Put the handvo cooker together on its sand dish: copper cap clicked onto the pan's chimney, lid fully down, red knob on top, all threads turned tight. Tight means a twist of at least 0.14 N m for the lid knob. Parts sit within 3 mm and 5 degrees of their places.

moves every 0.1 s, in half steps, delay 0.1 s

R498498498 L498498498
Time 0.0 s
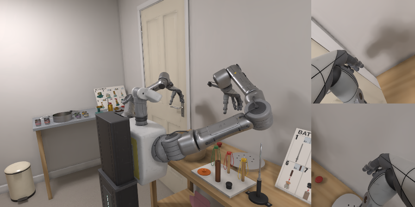C512 R607581558500600500582500558104t509490633i525612635m507613635r489613631e604562464 L536589665500600500418500442104t509510633i525388635m506387635r489387631e441585667

hold
Lr499511501
Lr499545493
Li501500500r500563468
Lr501552444
Lr502523451
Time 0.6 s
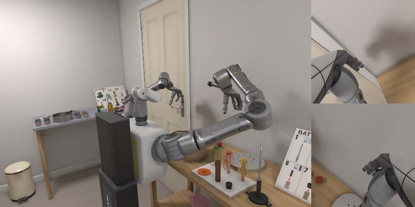C512 R607581558500600500582500558104t509490633i525612635m507613635r489613631e604562464 L536589665500600499418500442104t509510633i525388635m506387635r487445611e441585667

hold
Lr500500492
hold
Le516516504
Le533540509
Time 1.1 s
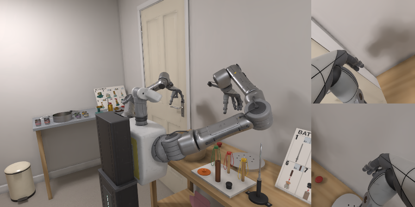C512 R607581558500600500582500558104t509490633i525612635m507613635r489613631e604562464 L536589665500600500418500442104t509510633i526388635m506387635r489457572e441585667

Le547550509
Le551556508
Le556554505
Le540538502
hold
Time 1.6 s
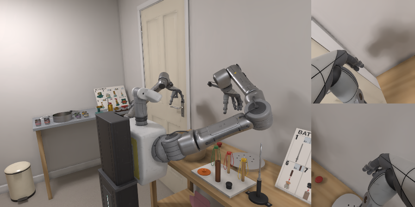C512 R607581558500600500582500558104t509490633i525612635m507613635r489613631e604562464 L536589665500600499418500442104t509510633i526388635m506387635r489457572e451597669

hold
hold
hold
L480498523t500497501i500502501m500501500e460484500
L460498546t501493501i500506501m500505500e424466496
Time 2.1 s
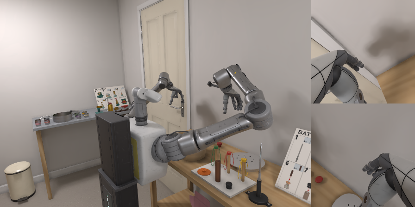C512 R607581558500600500582500558104t509490633i525612635m507613635r489613631e604562464 L536589666500600499418500442104t509510633i526388635m507387635r489457572e453599669

L451498553t501490501i500509501m500508500e416470493
L458498548t502490500i500508499m500510500e442484493
L477498529t501491500m500511500
L493498507t501491499m500511500
Lt502491500i500503499m500511500
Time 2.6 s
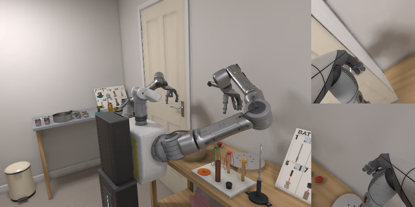C512 R607581558500600500582500558104t509490633i525612635m507613635r489613631e604562464 L527589677500600499418500442079t511496634i526400636m506401635r489457572e436593668

Lt502490500i500507500m500510500
Lt501491500i500510500m500510500
L498498498t501497500i500510500m500505500
L498498498t500498500i500505500m500504500
L499496496t500498500i500505500
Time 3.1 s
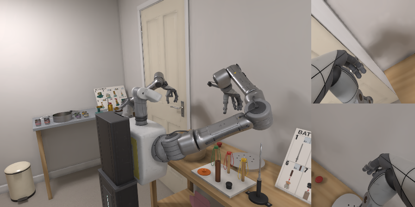C512 R607581558500600500582500558104t509490633i525612635m507613635r489613631e604562464 L527589677500600499418500442055t513484634i526412635m506415635r489457572e436593668

Lt500498500i500501500r500500499
Lt500490499i500506500m500505499r500500497
Lt500499500i500502500m501500500r501500500
Li500502500r500500501
L498496498
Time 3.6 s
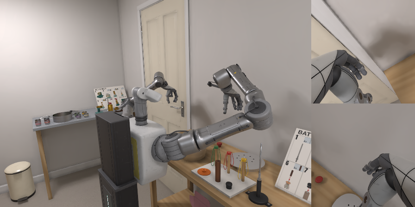C512 R607581558500600500582500558104t509490633i525612635m507613635r489613631e604562464 L527589677500600499418500442045t514479634i526417635m507418635r489457571e436593668

R498490498e502496502 L498490498m500499500e504494501
R498480498e502486502 L498480498t500501500e504484501
R499472496e502476502 L498472498e504474501
R499466496e502468502 L499464496e504466501
R500458498e502460502 L499456496e506462501
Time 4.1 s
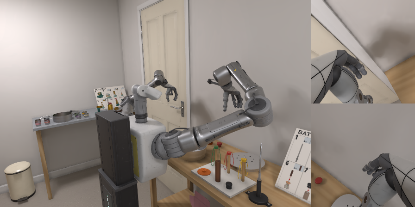C512 R607576558500600500582500558104t509490633i525612635m507613635r489613631e604559464 L527584677500600499418500442049t513482634i526416635m507416635r489457572e436589668

R500450498e499456504 L498450498e508456501
R498448498e499458504 L500448498e510458502
R498456498e501462504 L498454498e508462501
R498458498e502462502 L498456498e506462501
R499458496e502462502 L498456498e506460501
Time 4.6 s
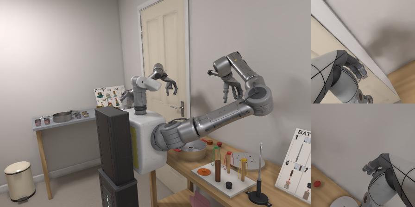C512 R607564558500600500582500558104t509490633i525612635m507613635r489613631e604547465 L527572677500600499418500442049t513482634i526416635m507416635r489457572e436577668

R499456496e502460502 L499456496e506460501
R498456498e502458502 L501456496e504460501
R498456498e502458502 L500456498e504458501
R498454498e502458502 L498454498e504458501
R499454496e502458502 L498454498e504458501
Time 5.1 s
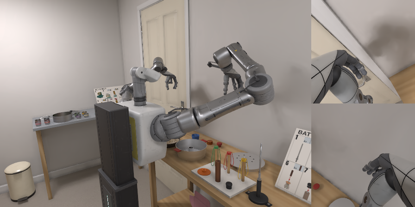C512 R607552558500600500582500558104t509490633i525612635m507613635r489613631e604535465 L527560677500600499418500442049t513482634i526416635m507416635r489457572e436565668

R499454496e502458502 L498454498e506458501
R498456498e502458502 L499454496e506458501
R500456498e501458504 L499454496e506458501
R498458498e502460502 L498458498e504460501
R499458496e502462502 L498458498e504460501
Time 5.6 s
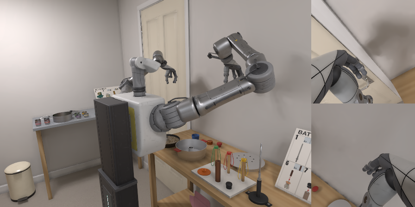C512 R607540558500600500582500558104t509490633i525612635m507613635r489613631e604523465 L527547677500600499418500442049t513482634i526416635m507416635r489457572e436553668

R499458496e502462502 L498458498e506462501
R498456498e501460504 L499454496e506460501
R498456498e501460504 L499456496e506460501
R499458496e502462502 L498458498e506460501
R499460496e502462502 L498458498e506462501
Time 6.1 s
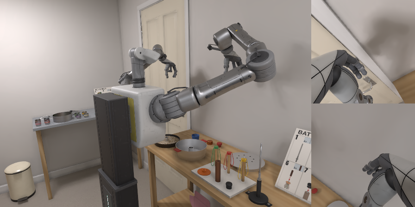C512 R607528558500600500582500558104t509490633i525612635m507613635r489613631e604511465 L527536677500600499418500442049t513482634i526416635m507416635r489457572e436542668

R498458498e501460504 L499456496e506460501
R498456498e501460504 L499456496e506460501
R499460496e502462502 L498460498e504462501
R499466496e502466500 L498466498e502466500
R500474498e504472501 L499474496e502472500
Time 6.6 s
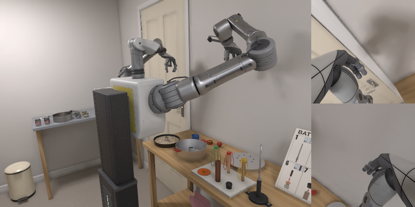C512 R607517558500600500582500558104t509490633i525612635m507613635r489613631e604500465 L527525677500600499418500442049t513482634i526416635m507416635r489457572e436531668

R500484498e504482503 L499482496e504484501
R498492498
hold
hold
hold
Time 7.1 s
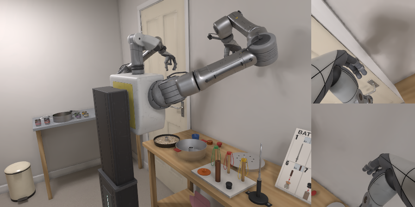C512 R607515558500600500582500558104t509490633i525612635m507613635r489613631e604496464 L527523677500600499418500442049t513482634i526416635m507416635r489457572e435526668

hold
B499498497
R499498496 B496492487
B491483472
L502494486502500500500 B487474458
B483468447
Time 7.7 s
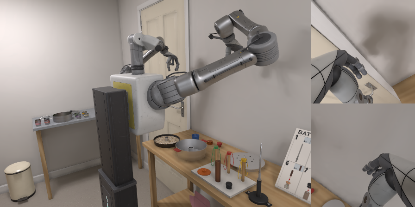C512 R609515550500600499584500554104t509490633i525612635m507613635r489613631e603496454 L534524673500600499416499446049t513482634i526416635m507416635r489457572e443526665

L502490484 B480462438
B477459432
B476457428
B476458428
B477460432
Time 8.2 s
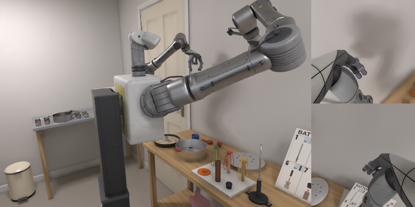C512 R615515489500600500594500533104t509490633i525612635m507613635r489613631e586496400 L572523626500600500406500467049t513482634i526416635m507416635r489457572e481526642

B480463438
B483468447
B487475458
B492484473
B497493488
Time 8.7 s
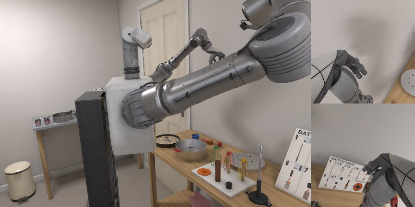C512 R608515434500600501599500512104t509490633i525612635m507613635r489613631e560496355 L595522577500600500401500488049t513482634i526416635m507416635r489457572e510526614

hold
hold
hold
hold
hold
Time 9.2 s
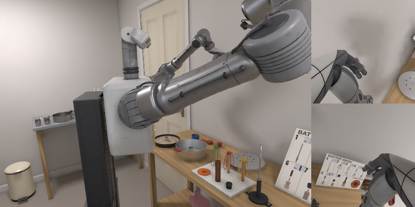C512 R607515433500600500600500510104t509490633i525612635m507613635r489613631e558496351 L597523576500600499400500490049t513482634i526416635m507416635r489457572e513526612

L483524489500504500500
L472560496500508500500
L462582500500512500500
L456592499500512500500
L454596495500512500500
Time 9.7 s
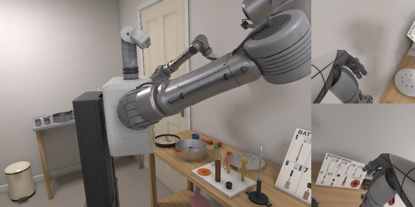C512 R607515431500600500600500510104t509490633i525612635m507613635r489613631e557496351 L592534573500600500400500496049t513482634i526416635m507416635r489457572e503530615

L453596493500514500500e431536514
L455596491500514502500
R499500496 L455598491500514502500
L455600493500514500500
L454600495500514502500
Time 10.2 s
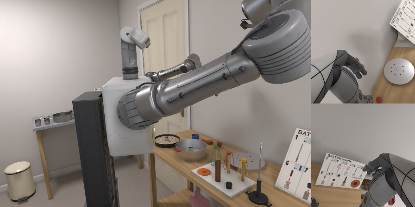C512 R607515431500600500600500510104t509490633i525612635m507613635r489613631e557496351 L580561572500600501400500509049t513482634i526416635m507416635r489457572e483540619

L454598495500514502500
L454598495500512500500e447580490
L453598493500512500500
L455596493500514502500
L455596493500514502500
